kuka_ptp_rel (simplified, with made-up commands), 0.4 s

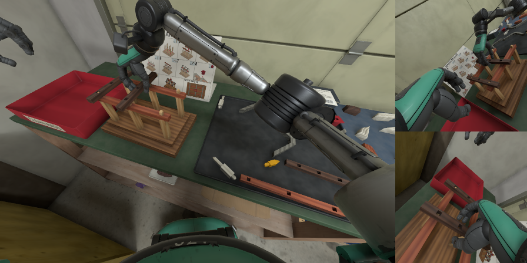R joints 85 3 -60 73 69 -74 -3, 539 153 193, 2 2 -100, 42 91 2, 39, tips 14 21 124, 23 73 126, 6 75 126, -10 41 66, -22 39 60. L joints 106 71 -79 61 136 -85 -64, 537 420 302, 17 -31 -93, -46 81 -36, 36, tips 15 -21 124, 23 -73 126, 6 -73 126, -10 -41 66, -22 -39 59. Torso joints 242. Base. Camera 136 -7 447, 62 -6 -78, -9 -100 1

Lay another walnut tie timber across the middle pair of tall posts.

R: PTP_REL {A1 0.48, A2 -0.21, A3 0.25, A4 -0.30, A5 0.22, A6 -0.37, A7 -0.02}
R: GRIP(36.0)
R: SET_thumb({thumb_x 1.0, thumb_y 0.5, thumb_z 0.2})
R: SET_index({index_x 0.3, index_y -0.9, index_z -0.1})
L: GRIP(36.8)
